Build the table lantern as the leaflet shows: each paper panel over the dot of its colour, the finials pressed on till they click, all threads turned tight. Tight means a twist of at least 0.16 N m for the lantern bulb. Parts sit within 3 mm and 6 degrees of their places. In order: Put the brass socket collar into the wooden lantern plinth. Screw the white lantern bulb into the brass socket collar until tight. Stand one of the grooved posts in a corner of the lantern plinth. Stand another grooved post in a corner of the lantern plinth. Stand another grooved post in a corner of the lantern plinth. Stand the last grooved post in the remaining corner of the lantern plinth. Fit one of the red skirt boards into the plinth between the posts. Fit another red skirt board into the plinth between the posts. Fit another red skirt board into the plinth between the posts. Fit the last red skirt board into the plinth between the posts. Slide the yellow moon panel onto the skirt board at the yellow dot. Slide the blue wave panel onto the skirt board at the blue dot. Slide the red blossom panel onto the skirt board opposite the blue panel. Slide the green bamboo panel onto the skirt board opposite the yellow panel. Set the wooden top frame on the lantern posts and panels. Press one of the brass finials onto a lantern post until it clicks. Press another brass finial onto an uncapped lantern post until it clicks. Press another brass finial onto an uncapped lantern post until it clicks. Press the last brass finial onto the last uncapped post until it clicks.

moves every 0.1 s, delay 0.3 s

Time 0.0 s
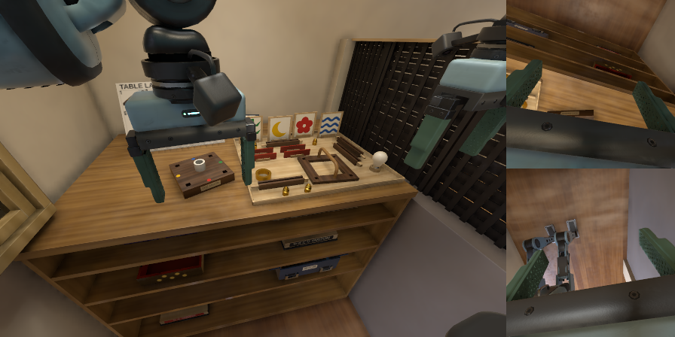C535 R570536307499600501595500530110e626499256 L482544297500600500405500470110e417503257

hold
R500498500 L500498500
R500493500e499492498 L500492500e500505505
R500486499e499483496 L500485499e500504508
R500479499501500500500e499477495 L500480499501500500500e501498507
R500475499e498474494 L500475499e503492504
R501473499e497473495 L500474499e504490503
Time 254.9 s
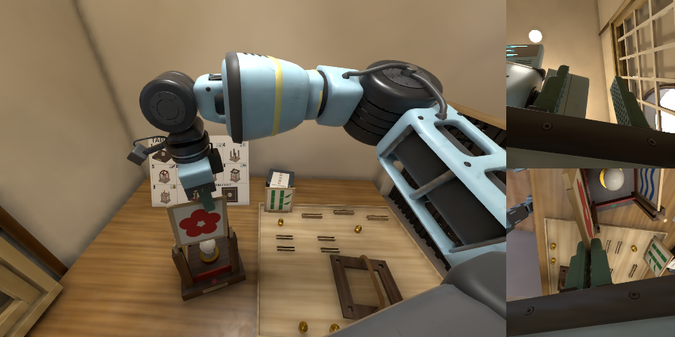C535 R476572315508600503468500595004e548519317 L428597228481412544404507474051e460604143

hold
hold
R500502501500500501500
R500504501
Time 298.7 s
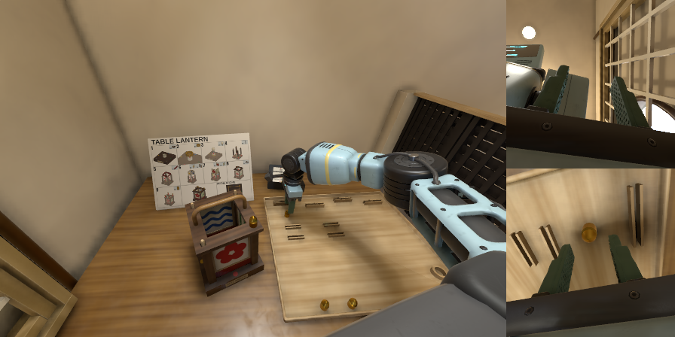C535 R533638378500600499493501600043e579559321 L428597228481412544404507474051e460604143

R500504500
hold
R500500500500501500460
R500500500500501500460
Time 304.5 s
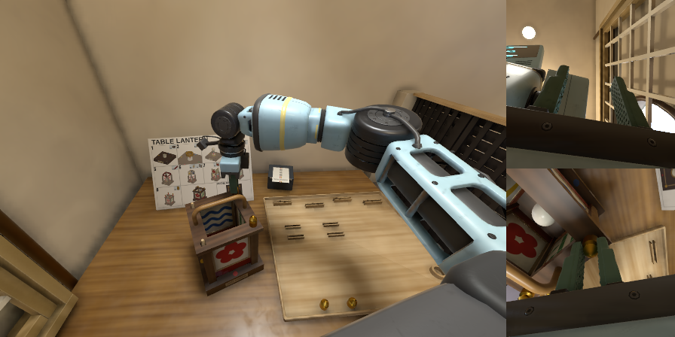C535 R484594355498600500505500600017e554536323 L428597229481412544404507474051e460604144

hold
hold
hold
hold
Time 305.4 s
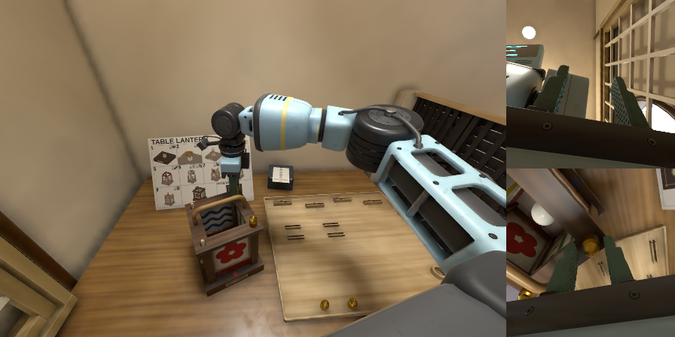C535 R485593355498600500505500600032e555536322 L428597228481412544404507474051e460604143

R500467500
R500476500
R500488500
hold
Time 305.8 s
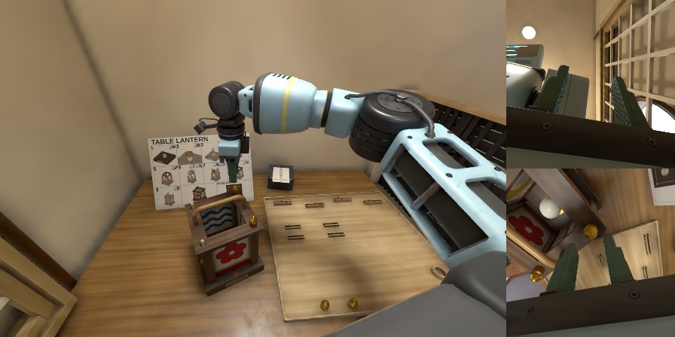C535 R485579355498600500505500600032e554530321 L428597228481412544404507474051e460604143

R500500500
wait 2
B499504500
B496511500
B493518499
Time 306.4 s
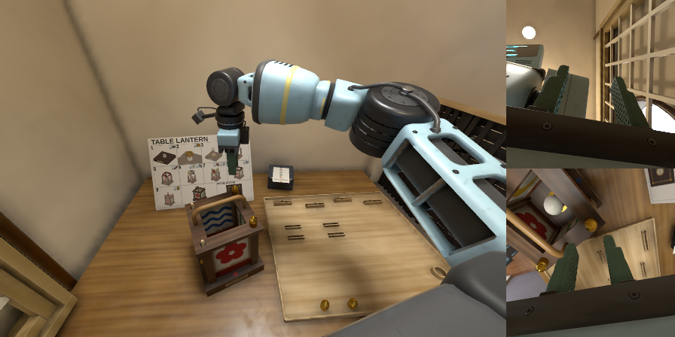C535 R485575354498600500505500600032e554527320 L428597228481412544404507474051e460604143

B491525499
B490530498
B489532498
B488532499
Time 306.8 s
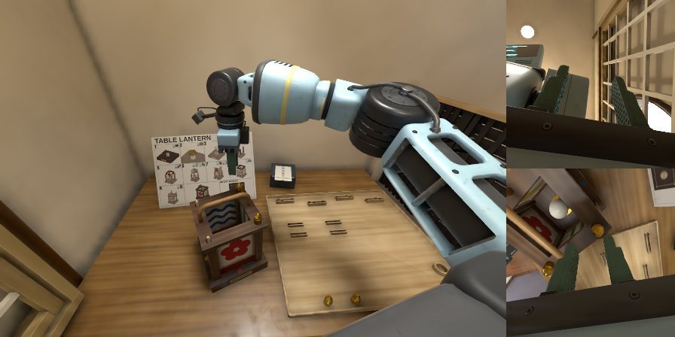C535 R484575354498600500505500600032e555527321 L428597228481412544404507474051e461604143

B489531499
B490527499
B492522499
B494515499
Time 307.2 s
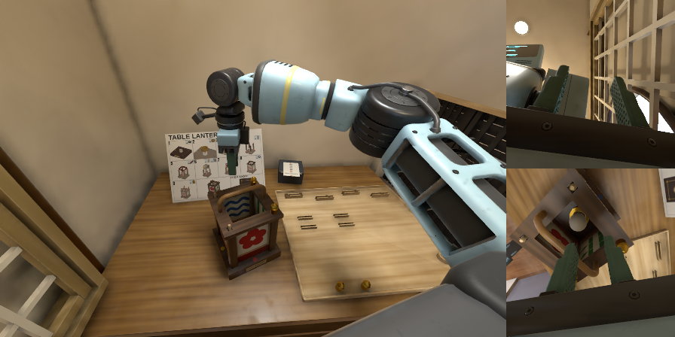C535 R485575354498600500505500600032e555527321 L428597228481412544404507474051e462604144

B497508499
hold
hold
hold
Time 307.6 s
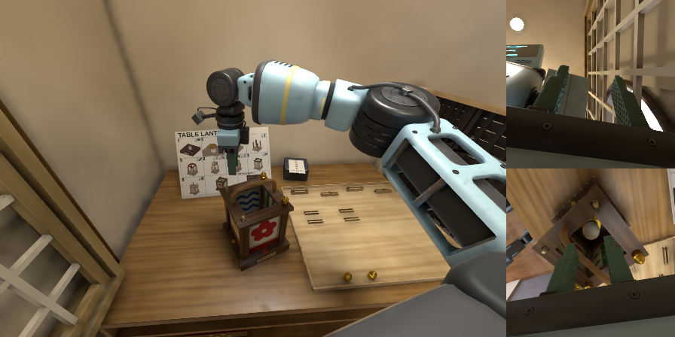C535 R485575354498600500505500600032e555527321 L428597228481412544404507474051e461604144

hold
hold
R508501496500504500503
R517504492500508500504
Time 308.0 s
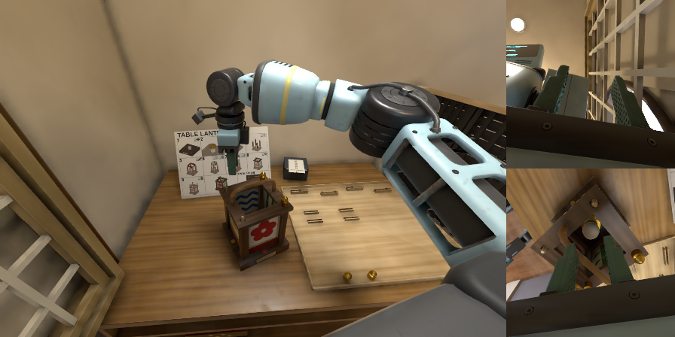C535 R485575354498600500505500600032e554527320 L428597228481412544404507474051e460604143

R527505488500513500500
R533507484500516500504
R536508482500518500500
R537509481500519500500e542499493
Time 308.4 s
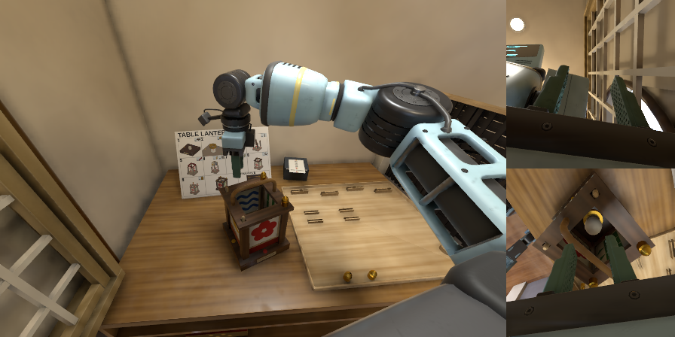C535 R489576352498600500513500599036e558527320 L428597228481412544404507474051e460604143

R538510481499519500500e541500491
R537512481499518500500e540503490
R537516481499518500500e538506489
R537519481500518500503
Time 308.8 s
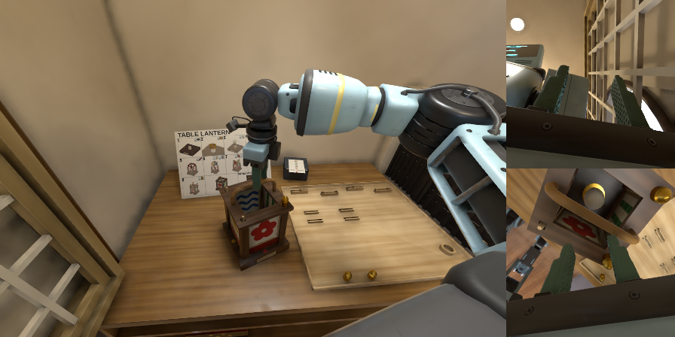C535 R505579344498600501540500592040e576527319 L428597228481412544404507474051e460604143

R538522481500518499500
R537527481499518499500
R536531482499518500500
R536534482500518500500
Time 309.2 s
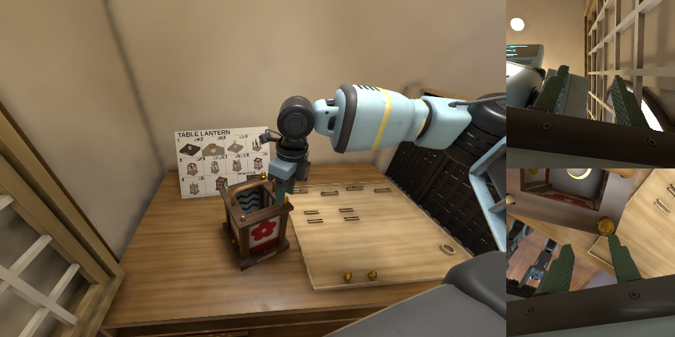C535 R521587336498600501563500578043e593529314 L428597228481412544404507474051e460604143

R535535482500517500500
R534535482500517500500
R534536483500517500500e527515477
R535536483499517499500
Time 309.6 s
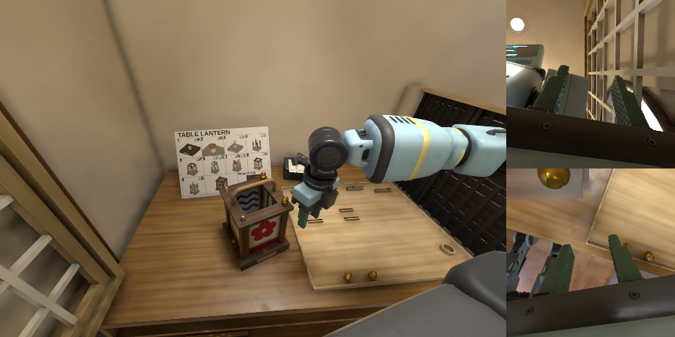C535 R537601328499600501582501558043e608536306 L428597228481412544404507474051e460604143

R534536483499517499500
R534536482500517500500
R532534483500515500500
R529530485500514499500
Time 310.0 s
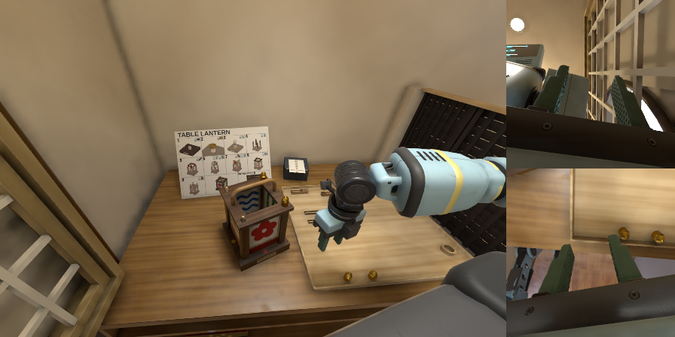C535 R552616320499600500594501535043e621544296 L428597228481412544404507474051e460604142

R523523488500511499500
R516516492500508500500
R508509496500504500500
R503503499
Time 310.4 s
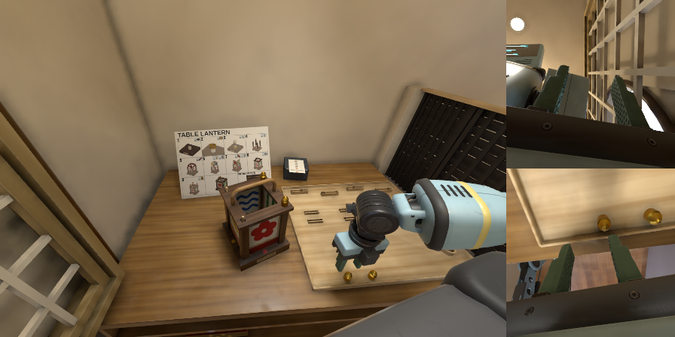C535 R565630313500600500599500513043e630550284 L428597228481412544404507474051e460604143

hold
hold
R501505505
R502510509
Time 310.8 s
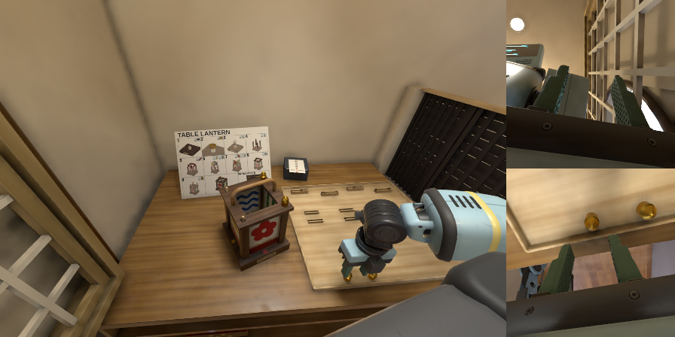C535 R568633312500600500600500508043e632552280 L428597228481412544404507474051e460604143

R502516509
R502519507
R501519503
R500516501
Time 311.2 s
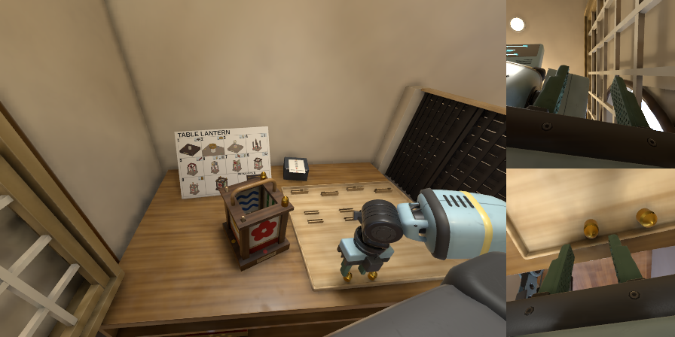C535 R568636314500600500600500508043e632552281 L428597228481412544404507474051e460604143

R500510500
hold
hold
R500499500500500500460
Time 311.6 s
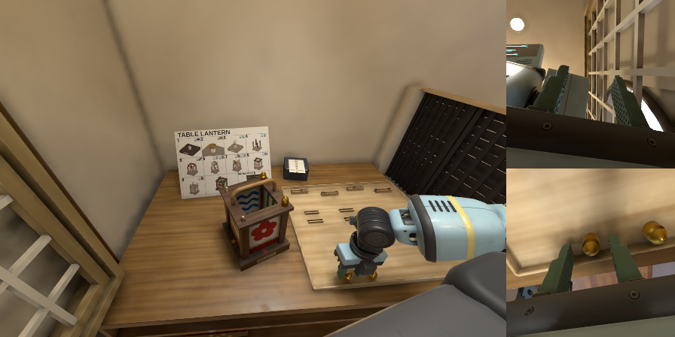C535 R569644315500600500600500508043e630553285 L428597228481412544404507474051e460604143

R500500500500500500460
R500500500500500500460
hold
hold
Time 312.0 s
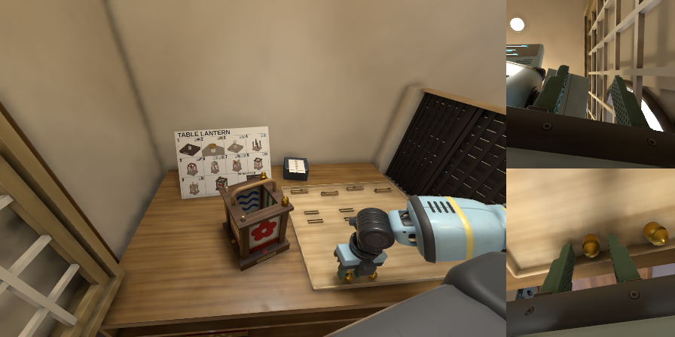C535 R569644315500600500600500508033e629553285 L428597228481412544404507474051e460604143

hold
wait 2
R500491500
R499482500
R490474502e500492501
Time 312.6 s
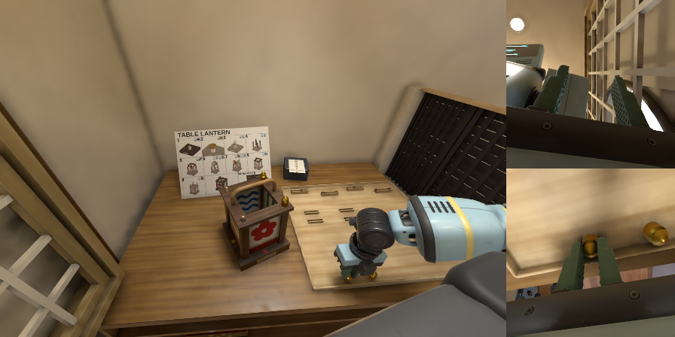C535 R569644315500600500600500508017e630553285 L428597228481412544404507474051e460604143

R480470505500501500500e493490511
R470467507500502500500e485489521
R464467508500502500500
R461467508500502500500
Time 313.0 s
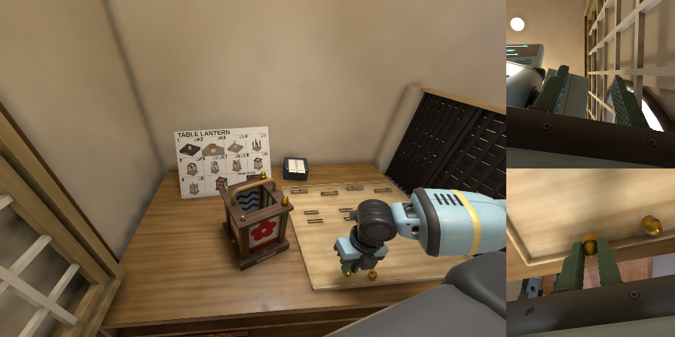C535 R566636316500600500600500508017e630552284 L428597228481412544404507474051e460604143

R461467507
R461467507500501500500
R461467508500502501500
R461467509500502501500e471481523
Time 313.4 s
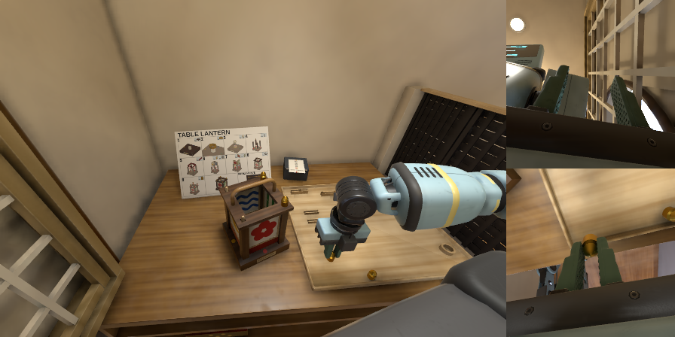C535 R551621319500600500600500505017e622547295 L428597228481412544404507474051e460604143

R462468508500502500500e468479522
R462467508500502500500
R461467508
R461467508500502501500
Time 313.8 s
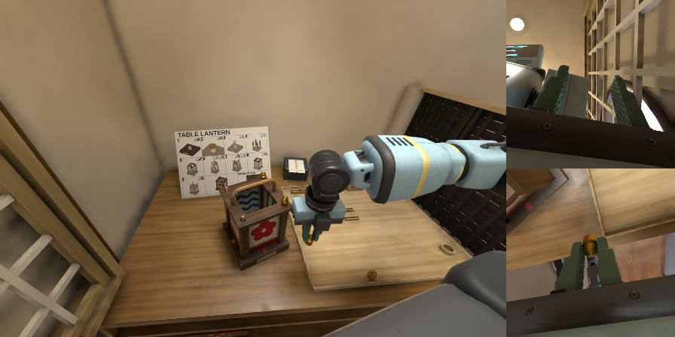C535 R534607323499600500600501502017e610540306 L428597228481412544404507474051e460604143

R461469507
R459473508500502500500
R456479509501502500500e458484511
R456487509e458488509
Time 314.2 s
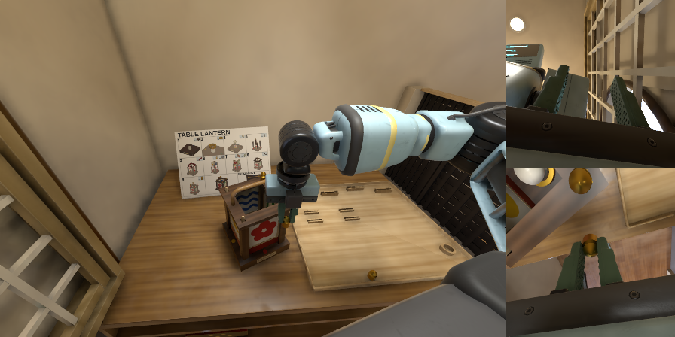C535 R517593326499600500600501499017e595532313 L428597228481412544404507474051e460604143

R460495508500502501500e461495507
R469501506
R478504504
R489504502
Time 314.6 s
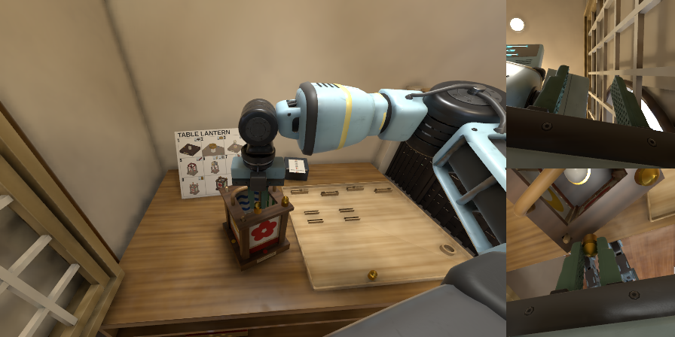C535 R499585329499600500600501497017e577526318 L428597228481412544404507474051e461604143

R496501501
hold
hold
hold
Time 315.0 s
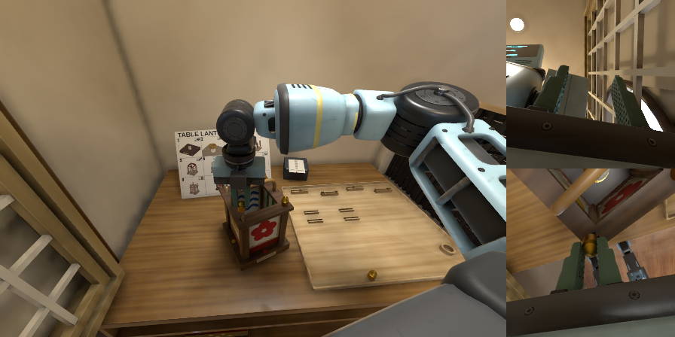C535 R491586331498600500600502496017e567527320 L428597228481412544404507474051e460604143

R501502499
R502503498
R502504497
R501504497
R501504497
R501504497
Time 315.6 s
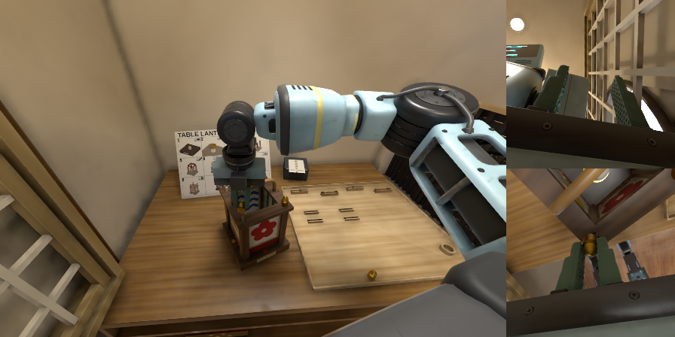C535 R491587331498600500600502496017e568527320 L428597228481412544404507474051e460604143

R501504497
R501505497500500499500
R501505499
R500505500
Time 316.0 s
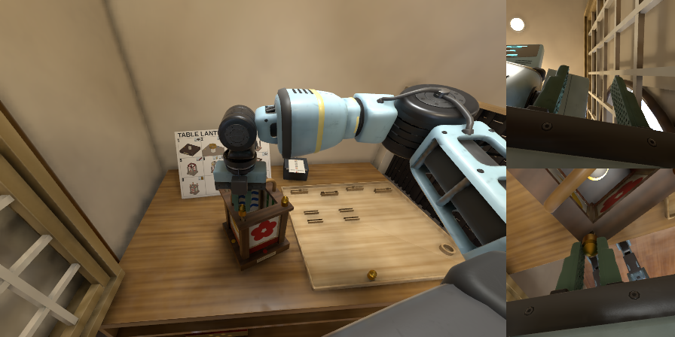C535 R491588329498600500600502496017e568528320 L428597228481412544404507474051e460604143

R500505500
R500505500
R500505500
R500505500
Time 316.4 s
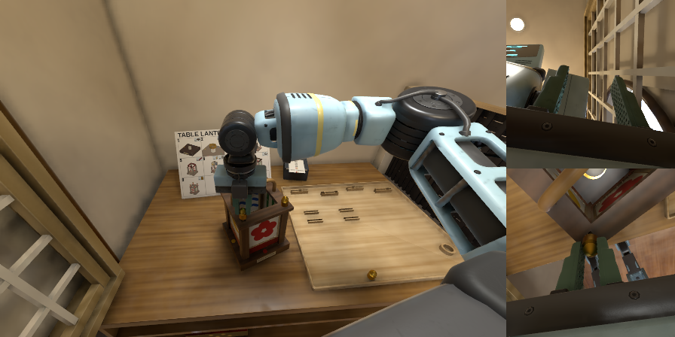C535 R492590329499600500600501496017e568529320 L428597228481412544404507474051e460604143

R500505500
R500505500
R500506500
R500508500
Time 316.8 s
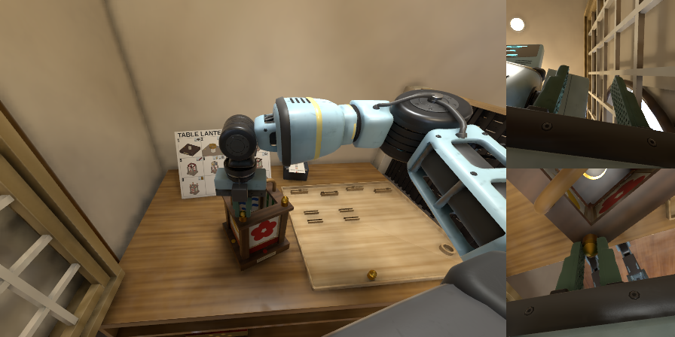C535 R492593329499600500600501496017e568530321 L428597228481412544404507474051e460604143

R500510500500500500500
R500512500
hold
R501512500
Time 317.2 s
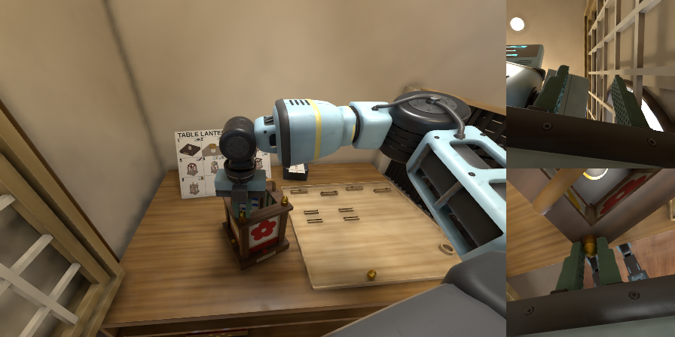C535 R491593329499600500600501496017e568530321 L428597228481412544404507474051e460604143

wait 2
R501506500
R501502500
R501501500
R500501499500500500515
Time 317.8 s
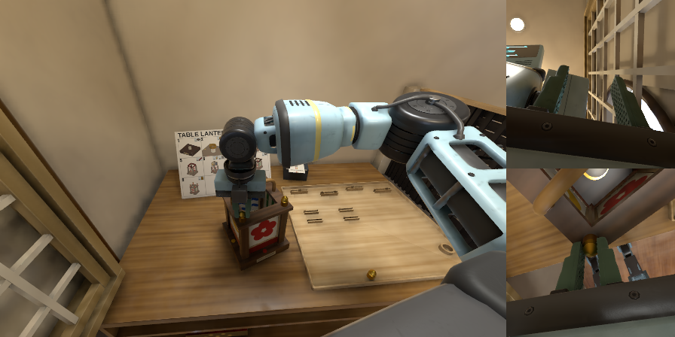C535 R491594329499600501600502496017e568530321 L428597228481412544404507474051e460604143

hold
hold
R500500500
hold
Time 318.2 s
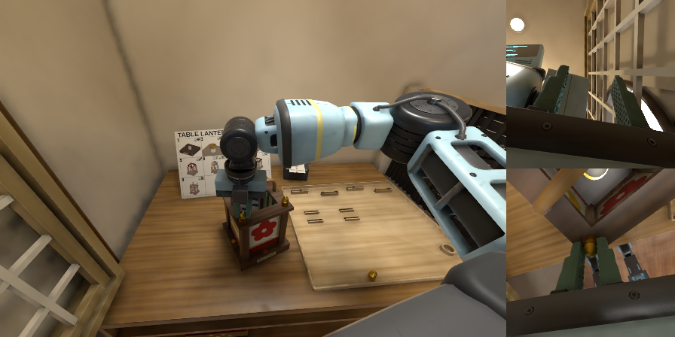C535 R492593329498600500600502496019e568530321 L428597228481412544404507474051e460604143

hold
R500492500
R503484501500500500504e502489497
R516484502
R532490503
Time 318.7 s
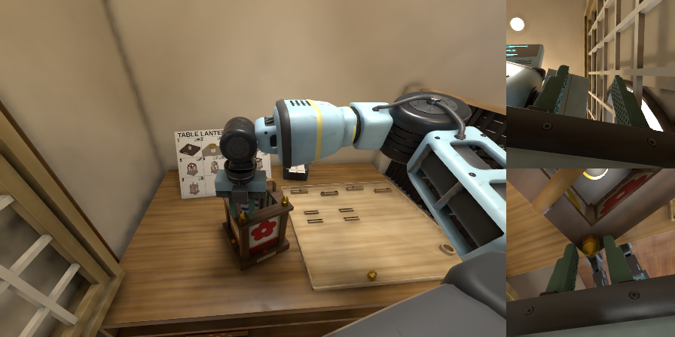C535 R492593329499600500600501496032e568530321 L428597228481412544404507474051e460604143

R544499505499499499500
R549506506499498499505
R550513504
R549515502500498500500e545509484
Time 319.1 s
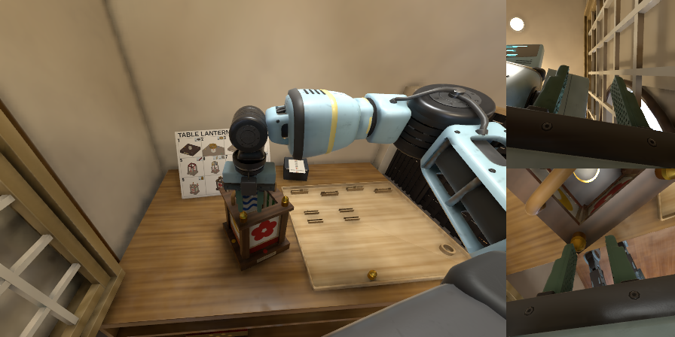C535 R499588329498600501600502496036e575527319 L428597228481412544404507474051e461604143

R549518501
R548519499500498499500
R547523497
R546524496500499499500
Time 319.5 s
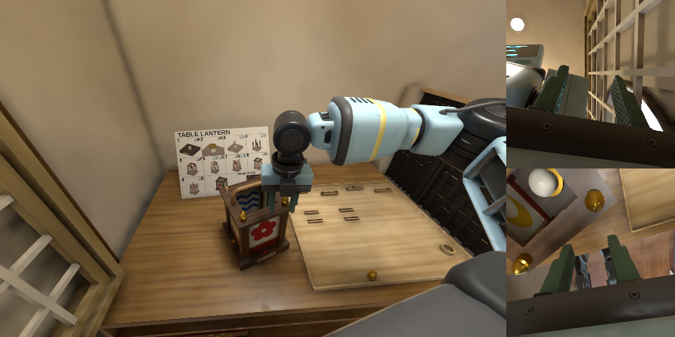C535 R520592331499600500600501498041e595531314 L428597228481412544404507474051e460604143

R545526495499498500500
R544525493
R544526491500499499500
R543527489500498499500
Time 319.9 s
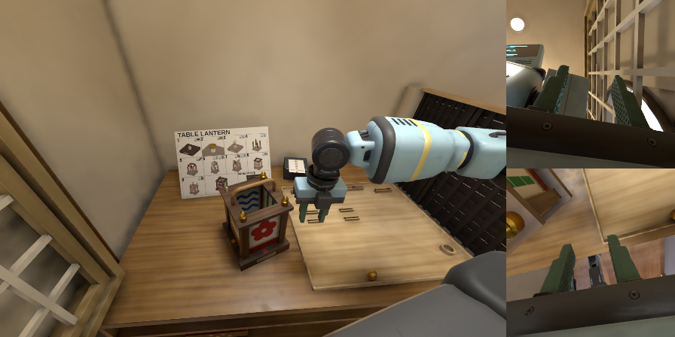C535 R540601330499600500600501501041e612538304 L428597228481412544404507474051e460604143

R542528487
R542527486500499500500
R541527483500498500500
R539528481
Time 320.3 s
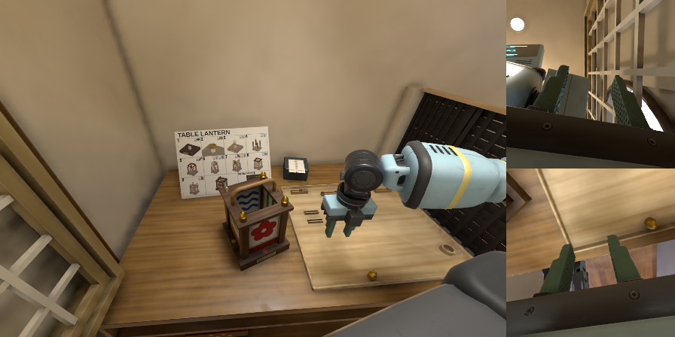C535 R559613327500600500600500503041e626546291 L428597228481412544404507474051e460604143

R535526481500498499500
R531523482
R524519486
R517513490500499500500
